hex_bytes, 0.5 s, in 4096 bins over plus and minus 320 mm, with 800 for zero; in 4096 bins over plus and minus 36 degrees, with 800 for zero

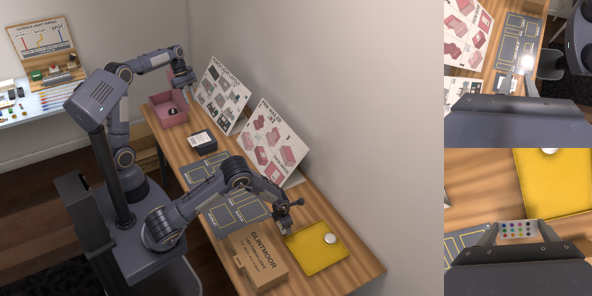R 295 1396 842, 25 96 9, 31 1 -95, 85. L -138 1091 1324, 30 85 -43, -82 1 -57, 26. Base. Camera 1485, 1 73 68, 100 -1 0

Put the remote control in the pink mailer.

74356D6E77E77C9905518800800800800800800C3C800800800
